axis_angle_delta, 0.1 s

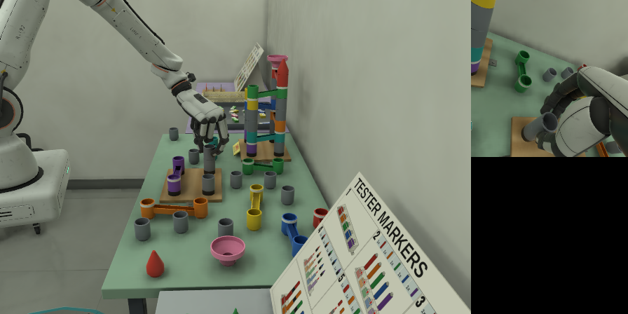R 604 162 98, -1 -2 -100, 72 -69 1, 29, tips 21 40 176, 34 91 177, 9 90 177, -14 61 79, -31 60 72. Base. Camera 359 -988 556, 26 89 -38, 96 -28 0

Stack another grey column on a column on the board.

position: 0.0 0.0 -0.1; rotation: 0.04 0.97 -0.24 0.1; gripper: 2.8; thumb: 0.0 -0.1 0.0; index: 0.1 0.1 0.0; ring: -0.1 0.0 0.0; little: 0.1 -0.1 0.0
base: 0.0 0.0 0.0
